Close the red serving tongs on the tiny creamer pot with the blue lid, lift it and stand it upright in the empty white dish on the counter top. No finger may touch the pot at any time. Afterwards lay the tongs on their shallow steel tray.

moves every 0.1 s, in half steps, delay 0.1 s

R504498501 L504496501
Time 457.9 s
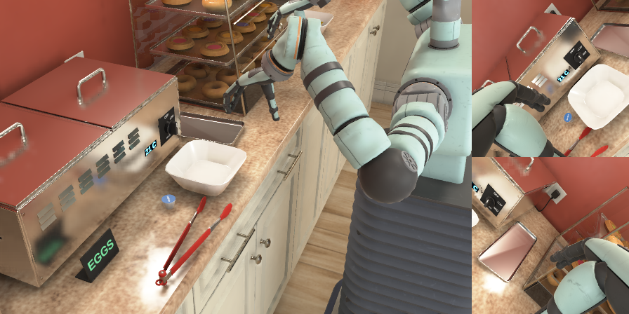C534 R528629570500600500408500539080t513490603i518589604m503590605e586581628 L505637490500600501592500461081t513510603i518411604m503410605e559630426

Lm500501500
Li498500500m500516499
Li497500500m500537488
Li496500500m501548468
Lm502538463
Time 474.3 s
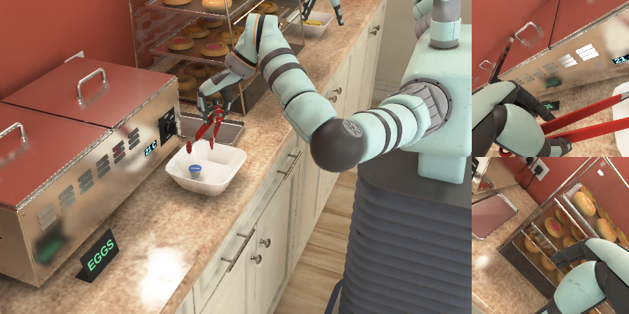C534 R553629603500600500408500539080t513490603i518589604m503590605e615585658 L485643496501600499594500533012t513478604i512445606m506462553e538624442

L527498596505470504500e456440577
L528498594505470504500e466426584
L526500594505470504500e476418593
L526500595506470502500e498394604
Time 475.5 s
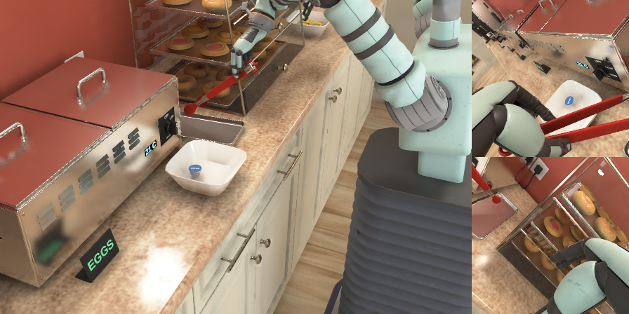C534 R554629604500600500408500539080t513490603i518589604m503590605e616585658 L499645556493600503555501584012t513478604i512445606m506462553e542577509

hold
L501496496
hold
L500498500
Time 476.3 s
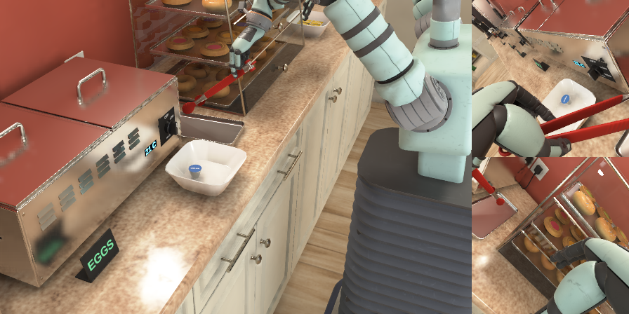C534 R554629604500600500408500539080t513490603i518589604m503590605e616585658 L496647559493600504553500585012t512478604i512445606m506462553e541578514

L437534523
L435536522503502503500
L442544518
L456552514501500502500
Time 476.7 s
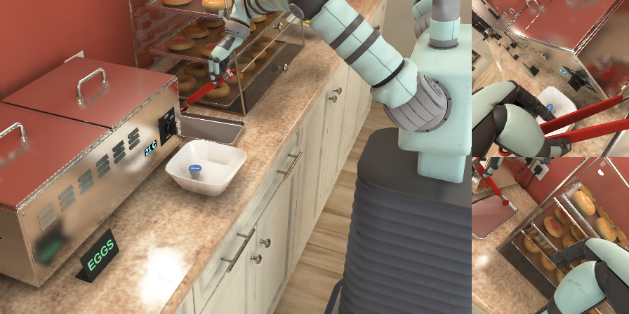C534 R554629604500600500408500539080t513490603i518589604m503590605e616585658 L482655565493600504554500584012t512478604i512445606m506462553e534588520

L489560503501494502500
L523566492501490502500
L538570491501490502500
L539570495502490501500e498520527
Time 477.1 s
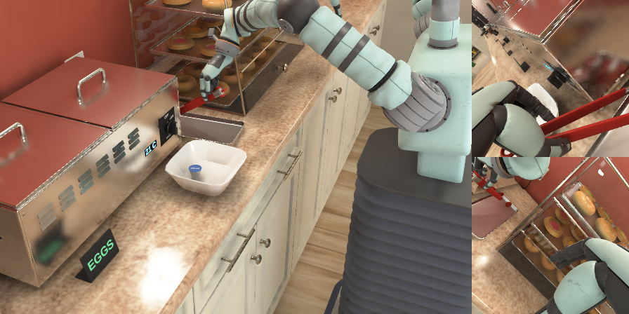C534 R554629604500600500408500539080t513490603i518589604m503590605e616585658 L478667566493600505551500586011t513477604i512445606m506462553e529596525

L532572499500488500500e510520543
L524572503500490500500e515524555
L516562503500494500500e510526543
L511548499e502526528
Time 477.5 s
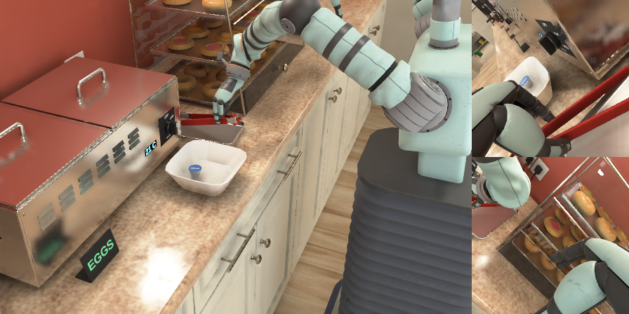C534 R554629604500600500408500539080t513490603i518589604m503590605e616585658 L485684566491600504544500590011t513477604i512445606m506462553e531600533

L506534495e497524518
L503520497e496520513
L503510497e498512508
L501500496
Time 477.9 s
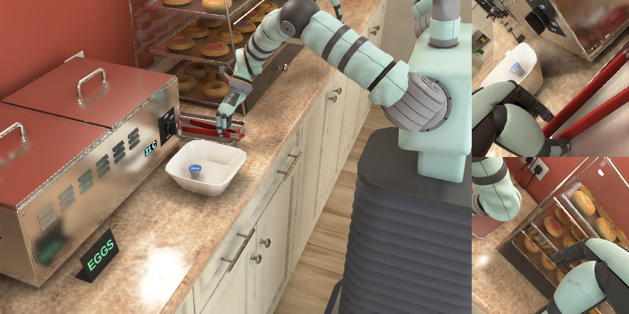C534 R554629604500600500408500539080t513490603i518589604m503590605e616585658 L487695566491600504542500591011t513477604i512445606m506462553e532604537

L501496498501498498500
hold
L501496498500500500500
Lt501493499i501507498m500500499
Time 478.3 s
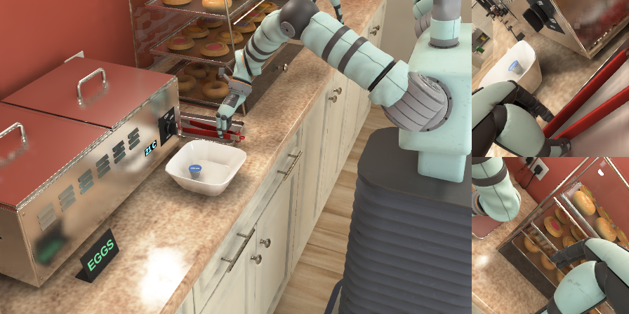C534 R554629604500600500408500539080t513490603i518589604m503590605e616585658 L487695566492600504541500591011t513477604i512445606m506462553e532605537

Lt500498500i500503500m500500499
Lt500501500i500499500m500500501
Lt500501500i500499500m500500501
Lt500501499i500499499
